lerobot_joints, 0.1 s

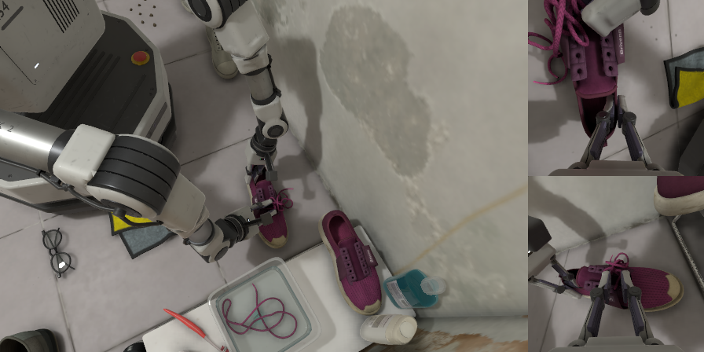R joints 92 -2 84 116 -52 35, 614 -78 97, 41 72 -56, 66 -66 -36, 17. L joints 96 -20 75 52 -30 -87, 538 6 63, -11 -35 -93, -85 -45 27, 4. Torso joints 30. Camera 648 -360 947, -8 40 -91, 95 32 5
{"right_j1.pos": 92.5, "right_j2.pos": -1.9, "right_j3.pos": 83.9, "right_j4.pos": 116.4, "right_j5.pos": -51.7, "right_j6.pos": 34.5, "right_grip.pos": 18, "left_j1.pos": 96.2, "left_j2.pos": -20.0, "left_j3.pos": 74.7, "left_j4.pos": 51.8, "left_j5.pos": -30.3, "left_j6.pos": -87.5, "left_grip.pos": 4, "t1.pos": 30.1}

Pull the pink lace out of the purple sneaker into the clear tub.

{"right_j1.pos": 93.6, "right_j2.pos": -3.2, "right_j3.pos": 85.7, "right_j4.pos": 120.7, "right_j5.pos": -49.5, "right_j6.pos": 31.6, "right_grip.pos": 18, "left_j1.pos": 96.3, "left_j2.pos": -20.0, "left_j3.pos": 75.0, "left_j4.pos": 52.5, "left_j5.pos": -30.1, "left_j6.pos": -88.3, "left_grip.pos": 0, "t1.pos": 30.2}
